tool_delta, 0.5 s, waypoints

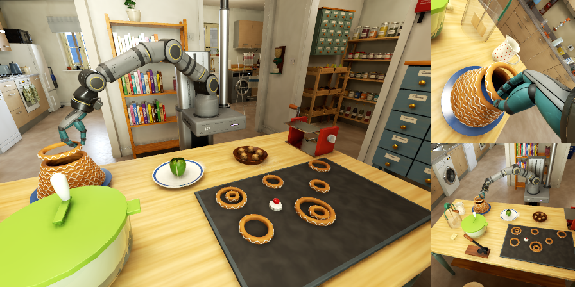R -464 266 591, 8 100 5, -83 10 -54, 8, tips 12 30 104, 17 50 105, 4 51 105. Base. Camera 433, 0 41 91, 100 1 0

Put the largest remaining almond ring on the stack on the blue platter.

R502502524500500500492t501514495i500489496m500495498 B500500500
